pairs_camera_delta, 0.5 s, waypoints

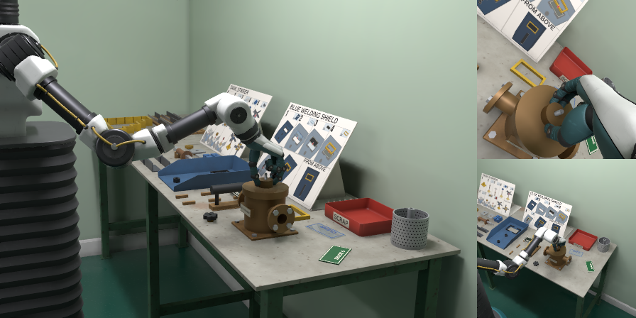R 72 57 1581, -2 97 24, 89 -10 45, 31, tips 14 24 124, 24 70 125, 6 70 125, -9 40 63, -21 39 56. Base. Camera 577, 2 -97 -24

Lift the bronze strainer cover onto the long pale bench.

position x=+0 y=-6 z=-2 grip=-15 thumb thumb_x=+4 thumb_y=+30 thumb_z=-10 index index_x=-2 index_y=-17 index_z=-4 middle middle_x=-1 middle_y=-16 middle_z=-5 ring ring_x=+0 ring_y=+1 ring_z=-5 little little_x=+0 little_y=+1 little_z=-3 | base forward=+0 left=+0 turn_left=+0.0
